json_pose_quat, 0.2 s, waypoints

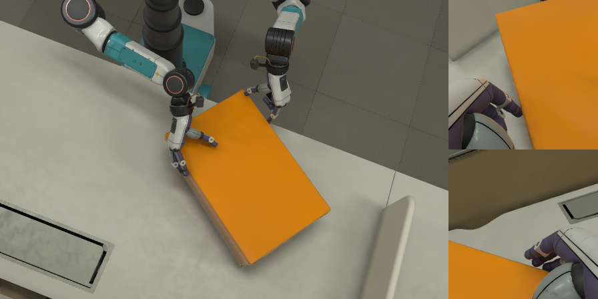R 564 351 931, 19 77 -61, 91 -37 -19, 93, tips 15 -10 122, 21 103 119, 4 105 123, -13 106 119, -27 95 102. L 346 461 915, 27 -35 -90, -50 -85 18, 61, tips 16 11 122, 17 -94 121, 7 -37 87, -9 -32 79, -18 -32 71. Camera 996 451 2278, -34 -3 -94, -35 93 9
{"right": {"position": [0.564, 0.351, 0.931], "rotation": [0.311, -0.767, -0.466, -0.313], "gripper": 0.093, "thumb": [0.015, -0.010, 0.122], "index": [0.021, 0.103, 0.119], "middle": [0.004, 0.105, 0.123], "ring": [-0.013, 0.106, 0.119], "little": [-0.027, 0.095, 0.102]}, "left": {"position": [0.346, 0.461, 0.915], "rotation": [0.141, 0.945, -0.236, 0.179], "gripper": 0.061, "thumb": [0.016, 0.011, 0.122], "index": [0.017, -0.094, 0.121], "middle": [0.007, -0.037, 0.087], "ring": [-0.009, -0.032, 0.079], "little": [-0.018, -0.032, 0.071]}}

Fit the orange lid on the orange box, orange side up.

{"right": {"position": [0.571, 0.346, 0.934], "rotation": [0.314, -0.766, -0.464, -0.314], "index": [0.021, 0.104, 0.119], "ring": [-0.013, 0.106, 0.120], "little": [-0.027, 0.091, 0.103]}, "left": {"position": [0.340, 0.463, 0.925], "rotation": [0.138, 0.944, -0.241, 0.178], "gripper": 0.057, "thumb": [0.013, 0.009, 0.123], "index": [0.019, -0.089, 0.122], "little": [-0.018, -0.033, 0.071]}}
